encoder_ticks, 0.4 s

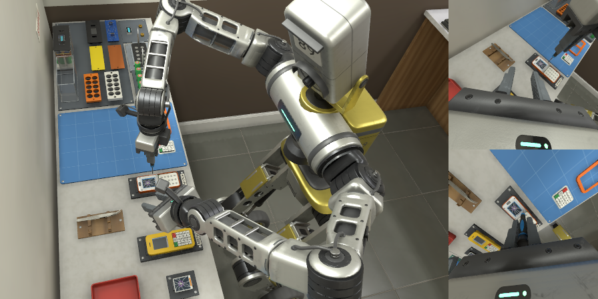R joints 108 33 -107 104 -77 80 -79, 425 -111 115, 0 0 -100, -54 -84 0, 16. L joints 121 41 -132 118 -92 12 -163, 461 42 139, 37 -67 -64, -88 -48 0, 34. Torso joints 349. Base. Camera 572 534 1006, -30 -54 -78, -93 34 12
3273,2418,828,3228,1172,2955,1144,16,3420,2513,544,3387,996,2188,193,34,349,0,0,2048

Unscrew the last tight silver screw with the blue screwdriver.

3298,2399,788,3192,1198,2928,1739,0,3419,2513,543,3387,995,2188,194,34,349,0,0,2048
